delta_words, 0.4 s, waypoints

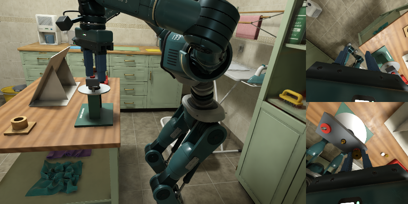R -273 235 920, 1 100 0, -91 1 42, 27. L -154 153 523, -1 100 0, -74 -1 68, 52. Base. Camera 469, 2 40 92, 100 -6 0

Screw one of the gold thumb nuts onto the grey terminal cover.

R right 0 tipaway 0 open 15 L right 0 B500500500
